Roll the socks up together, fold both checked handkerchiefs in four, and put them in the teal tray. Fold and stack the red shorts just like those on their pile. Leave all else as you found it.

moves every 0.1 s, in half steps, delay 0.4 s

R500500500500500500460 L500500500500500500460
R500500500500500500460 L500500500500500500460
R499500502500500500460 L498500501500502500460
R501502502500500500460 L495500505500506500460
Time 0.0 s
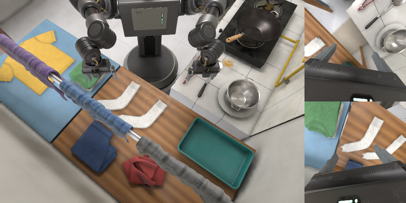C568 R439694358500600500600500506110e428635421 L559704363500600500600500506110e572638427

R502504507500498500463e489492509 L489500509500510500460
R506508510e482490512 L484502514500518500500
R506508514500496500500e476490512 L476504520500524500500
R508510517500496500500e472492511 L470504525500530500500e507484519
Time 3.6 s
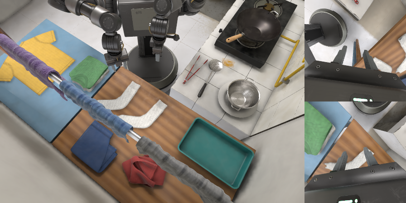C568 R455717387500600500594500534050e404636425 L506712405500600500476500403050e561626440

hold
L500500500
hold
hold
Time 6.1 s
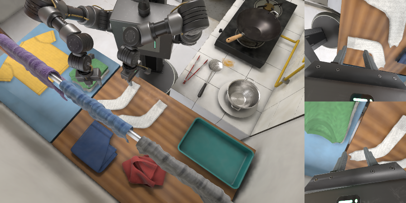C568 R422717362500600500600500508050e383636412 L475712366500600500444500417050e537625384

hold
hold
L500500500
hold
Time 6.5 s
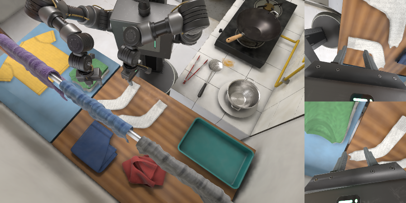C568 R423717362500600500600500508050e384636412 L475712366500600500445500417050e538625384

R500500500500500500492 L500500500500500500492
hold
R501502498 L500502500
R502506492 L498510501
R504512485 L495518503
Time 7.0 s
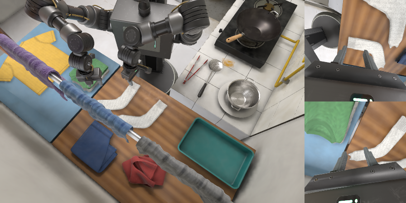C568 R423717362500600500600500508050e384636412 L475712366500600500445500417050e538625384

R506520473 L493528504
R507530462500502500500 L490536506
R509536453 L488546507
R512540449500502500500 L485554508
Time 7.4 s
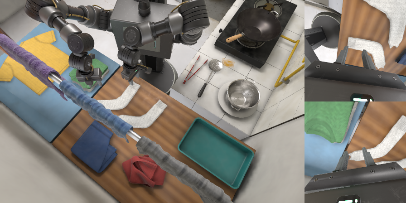C568 R423718361500600500600500508042e384636410 L475713366500600500445500416042e537626383

R512542449 L485558508
R511546453 L485558508e473524478
R509548461498502499500e510542457 L488558505e477524479
R506548471e502542463 L493554504
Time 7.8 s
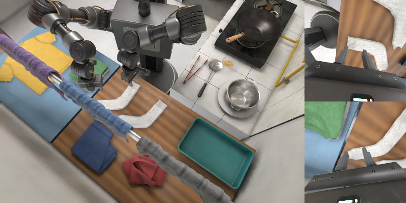C568 R424724353500600500600500507042e388641402 L473721368501600500445501417042e533630379

R503542482e497534472 L495546503499500502500
R503532490500500500500 L498536501
R502520499 L499522502
R502512501 L500512500
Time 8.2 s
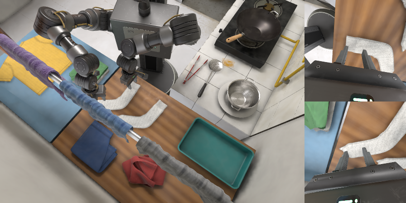C568 R426733345500600500600500506042e391648394 L470732369500600500445501417042e528635374

L500504500
L500502500
hold
hold
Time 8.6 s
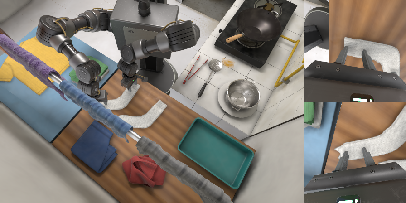C568 R427739343500600500600500506042e391651392 L470738369500600500445500417042e527637372

hold
R500502500 L500502500
R500504500 L500504500
R500506500 L500506500
R500506500 L500506500
R499506502 L500506500
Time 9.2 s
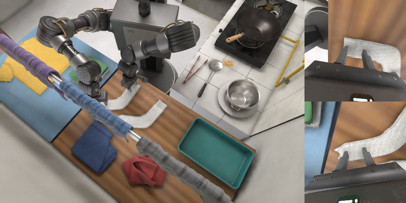C568 R427739343500600500600500506042e390652392 L469739369500600500445500417042e527638372

R499506502
R500506500 L500504500
R500506500 L499506502
R500506500 L501506502
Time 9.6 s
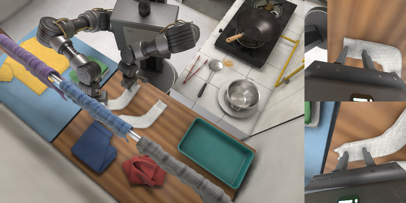C568 R427740343500600500600500506042e390652391 L469740369500600500445500417042e526639371

R500506500 L502506501
R500506500 L500504500
L500504500
R500506500
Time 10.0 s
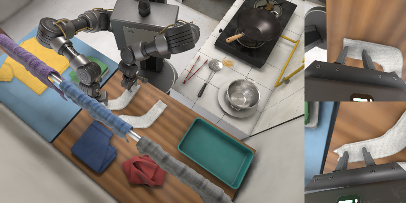C568 R427742343500600500600500506042e390653391 L469741369500600500445500417042e526639371

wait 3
R500506500500500500490 L500504500500500500490
R500506500500500500490 L500504500500500500490
R500506500500500500490 L500506500500500500490
L501504498500500500490
R498506499502500501490 L501504498500500500490
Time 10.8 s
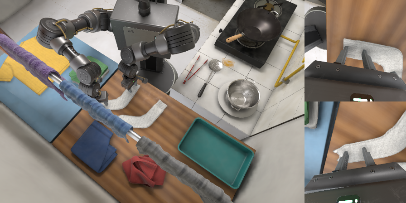C568 R427742343500600500600500506042e390653391 L469742369500600500445500417042e526639370

R498506499502500501490 L501506498500500500490
R499506498500500500490 L500504500500500500490
R499506498500500500490 L500504500501500498490
R498506499500500500493 L501506498501500498490
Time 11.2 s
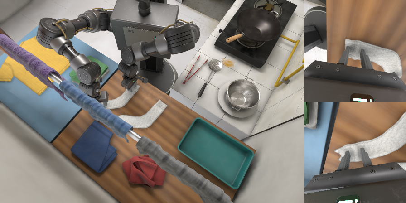C568 R427742343500600499600500506026e390653391 L469742369500600500445500417022e526639370

R498506499500500500493 L501506498500500500493
L501506498500500500493
L500504500500500500493
hold
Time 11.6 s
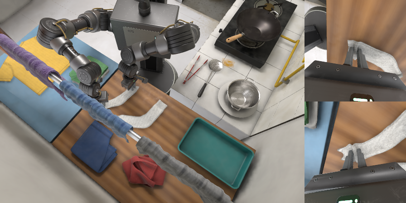C568 R427742343500600500600500506007e390653391 L469742369500600500445500417013e525639370

L500506500
hold
hold
hold
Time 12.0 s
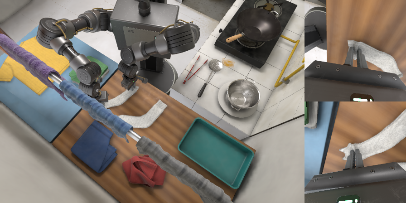C568 R427742343500600500600500506004e390653391 L469742369500600500445500417005e526639370

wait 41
R498504499 L500502500
R498502499 L500500500
R498492499 L500492500
R498480499 L502480501
R502466499 L502466499
R505460497 L507458496
R512460493499502502500 L513460491500502500500
R520466487500504500500 L521466483500504500500
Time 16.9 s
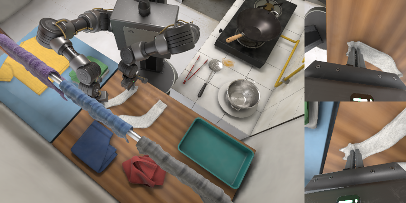C568 R427741343500600500600500506004e390652391 L469741369500600500445500417004e526639371

R533478480500504500500 L532476476500504500500
R541486474500504500500 L542486468500504500500
R547494472500506500500 L548494464500504500500e540494499
R550498471500506500500 L548498462500506500500
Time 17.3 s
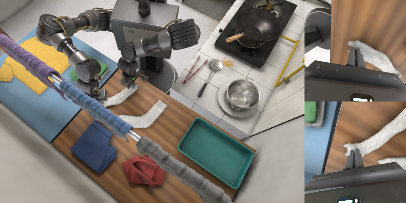C568 R428734342500600500600500506004e392649392 L471734368500600500444500417004e529636373

R548500470500506500500 L548498464501506498500
R548498470500506500500 L548498462501506498500
R548498470499506502500e565506485 L550498462500506500500
R550498471499506502500e566506488 L550500462500506500500
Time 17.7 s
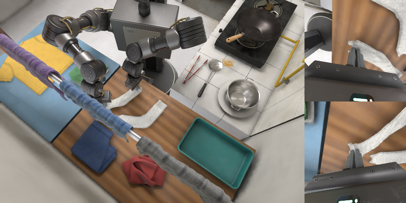C568 R436731337500600500600500502004e403649389 L479731361500600500442500419004e539634373

R550496471 L550498462500506500500
R550498471500506500500 L550498462501506498500
R548500470500506500500 L548498462499506498500
R548500470500506500500 L548500462498506499500e541514487
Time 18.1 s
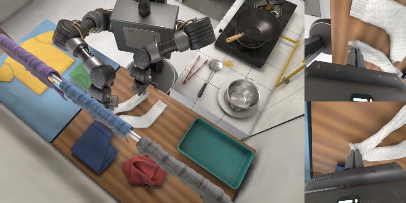C568 R446731331500600500600500498004e415651385 L488730354500600500438500421004e547634372

R547500472500506500500 L548502464500504500500e542518483
R545504473 L545506465500504500500e541524480
R538514475498504499500 L537514471500504500500e533526478
R528524481 L527524477500504500500e525528478
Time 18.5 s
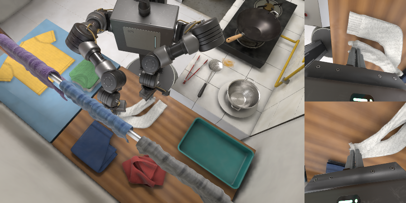C568 R455730325500600501600500494004e429655382 L498730347501600500435500424004e554635370

R516534488500502500500 L516534486
R510540494500502500500 L510540493
R503538497 L504536499
R500530500 L500530500
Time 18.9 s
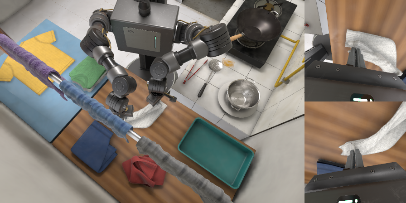C568 R464732320500600500600500491004e440660381 L506732340500600500433500426004e561640366

R499520502 L499518502
L500510500
R500502500
hold
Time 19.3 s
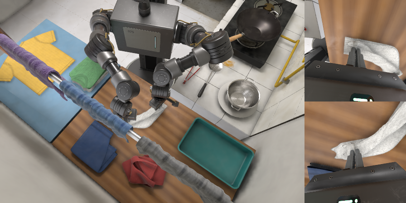C568 R465739319500600500599500490004e440665378 L508739339500600501433500426004e562644363

hold
hold
hold
hold
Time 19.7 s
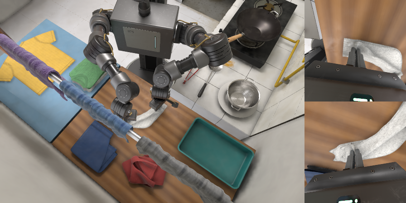C568 R465741319500600500599500490004e439665378 L508741339500600500433500426004e561645362

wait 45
R500502500500500500526 L500500500500502500540
L500500500500502500540
L500500500500500500540
R500500500 L500500500500500500533
hold
hold
hold
hold
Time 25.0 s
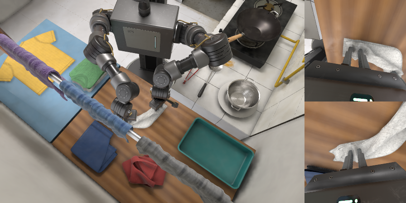C568 R465741319500600500599500490029e439665378 L508741339500600500432500426033e561645362

hold
R500494500500498500500 L500498500
R500488500500496500500 L500496500
R499478502500492500500 L500490500
R497466503500486500500 L499486502
R496458507498478499500 L499482502
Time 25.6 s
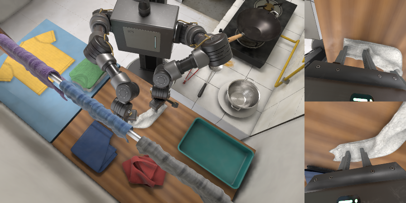C568 R465741319500600500600500490030e439665378 L508741339500600500432500427045e561645362

R492456512496472499500 L500482500
R489464518492468500500 L500486500
R486474521490466499500 L498492499
R485482523490464499500e440454522 L498496499
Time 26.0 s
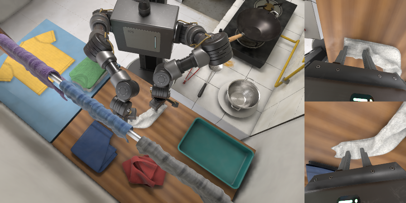C568 R465735319500600500600500499030e440661380 L508738339500600500432500427045e562644363

R485484525490462497500
R485486529490462497500
R485488529490462497500
R486488527490462499500
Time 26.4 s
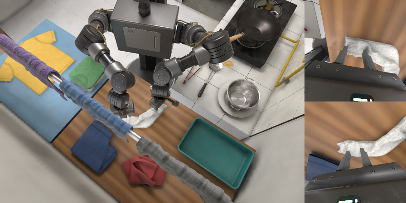C568 R463729323501600494598500522030e430653384 L508736339500600500432500427045e562643364

R484488527488462499500
R486488527488462499500
R484488529490462499500
R484488529490464499500
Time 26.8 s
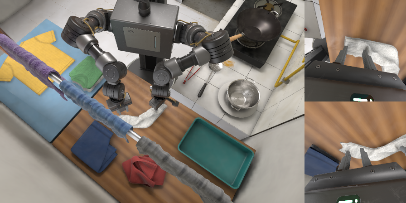C568 R460727328504599488590501544030e421648387 L508736339500600500432500427045e562643364

R486488527490464497500
R486486527490462497500e454482531
R486488527490462499500
R485488529490462499500
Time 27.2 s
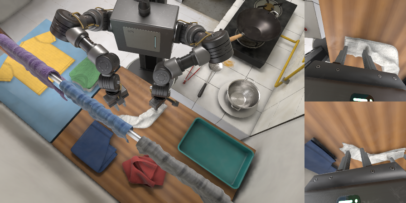C568 R457725334509598482574506567030e408642393 L508736339500600500432500427045e562643364

R485488529490462499500
R486488527490464497500
R487488525490468497500
R490492520492474498500
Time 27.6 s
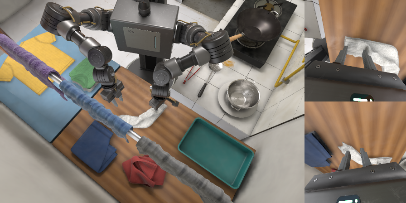C568 R454722339516596478554511583030e399639399 L508736339500600500432500427045e562643364

R493494517494480500500
R495496509498486501500
R496498505498492499500
hold
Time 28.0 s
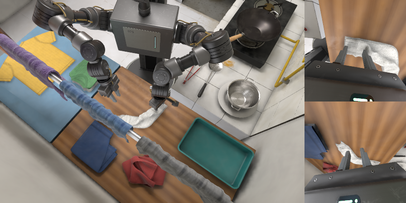C568 R451720344522594475535516592030e390639404 L508736339500600500432500427045e562643364

R499500502
hold
hold
hold
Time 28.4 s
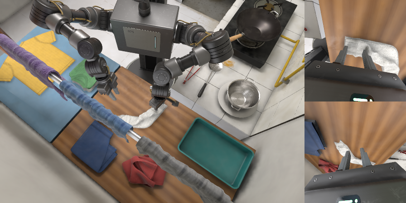C568 R451720346524594475529517594030e388639405 L508736339500600500432500427045e562643364

L500506500500500500505
L498512499
L498518499
L498516499
L498510499
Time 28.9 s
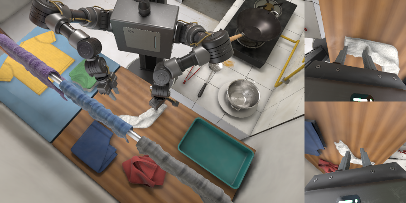C568 R451719346524594475529517594030e388639405 L508737339500600500432500427047e562643364

hold
hold
hold
hold
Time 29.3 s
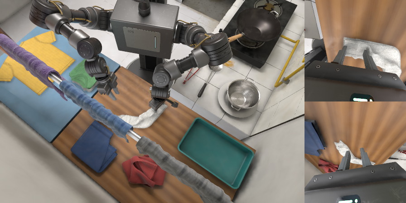C568 R451720346524594475529517594030e388639405 L507740338500600500432500427050e561645362

L500504500
L500506500
L502508501
L502506501
L500506500
L500506500
L500506500
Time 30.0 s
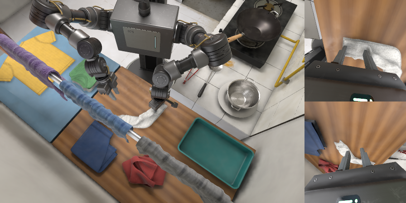C568 R451720346524594475529517594030e388639405 L507740338500600500432500427050e561645362

hold
hold
hold
hold
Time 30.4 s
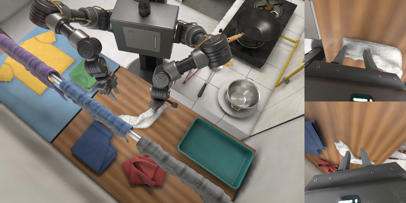C568 R451719346524594475529517594030e388639405 L507741338500600500432500427050e561646361

L502506501501500498490
L502506501501500498490
L500506500500500500490
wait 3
L502506501502500499490
L502506501502500499490
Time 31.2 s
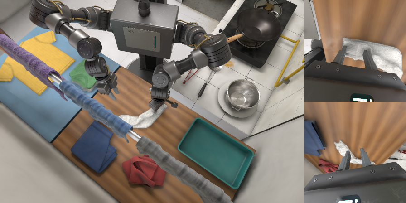C568 R451719346524594475529517594030e388639405 L507741338500600500432500427050e561646361

L502506501501500498490
L502506501500500500490
L502506501500500500490
L500506500502500501490
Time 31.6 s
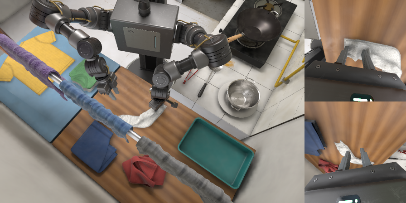C568 R451719346524594475529517594030e388639405 L507741338500600500432500427032e561646361

L500506500501500498490
L500506500501500498494
L502506501500500500495
hold
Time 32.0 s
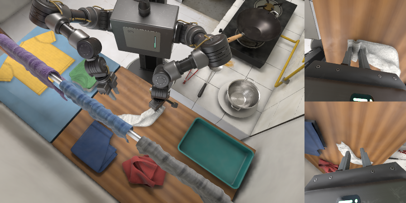C568 R451719346524594475529517594030e388639405 L507741338500600500432500426013e561646361

hold
hold
hold
hold
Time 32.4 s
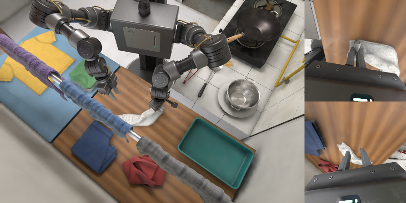C568 R451719346524594475529517594030e388639405 L507741338500600500432500426007e561646361

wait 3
R501500498500500500540
R501500498499498502540
R500500500499496502540 L500504500
R502498501497490503540 L501498498
R504496501493484504540e506488508 L499492498
R506494500488476507540 L497484495499502502500
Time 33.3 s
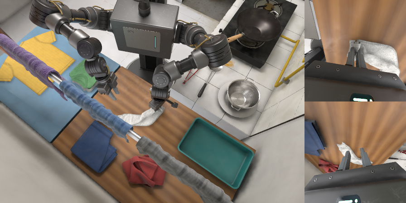C568 R451719346524594475528518594035e388639405 L507741338500600500432500426007e561646361

R508490500485470510532 L495476495
R508490502482466512500 L495472495497502503500
R508490502482462512500 L495472495497502503500
R508492502483462510500 L495472495497502503500
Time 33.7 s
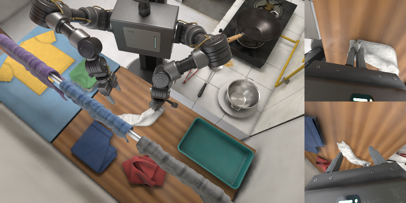C568 R452719346524593473518523596093e389637406 L507740338500600500432500427007e561645362

R508492500485462510500 L495472495
R508490500482464512500 L495472495498502501500
R508490500482464512500e504488514 L493472494497502503500
R510490503482464512500 L495472495497502503500
